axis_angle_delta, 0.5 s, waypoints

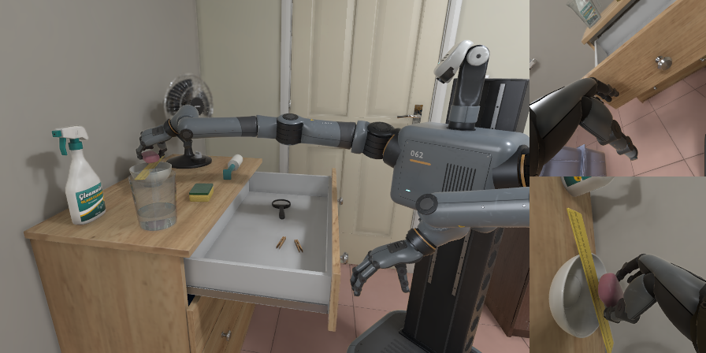R 643 -809 271, 2 -65 -76, 97 -17 16, 34, tips 17 10 123, 26 76 125, 6 45 64, -14 43 56. L 377 14 74, 3 -3 -100, -72 69 -4, 96, tips 17 13 122, 29 -106 123, 6 -107 125, -18 -107 121. Camera 978 342 564, -57 -75 -32, -80 61 0

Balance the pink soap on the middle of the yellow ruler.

right position: 0.1 0.1 -0.6; gripper: 1.8; thumb: 0.2 1.8 -0.2; index: -0.1 -1.7 -0.4; middle: 0.0 0.0 0.0; ring: 0.0 0.0 0.0
left position: 0.0 0.0 -0.1
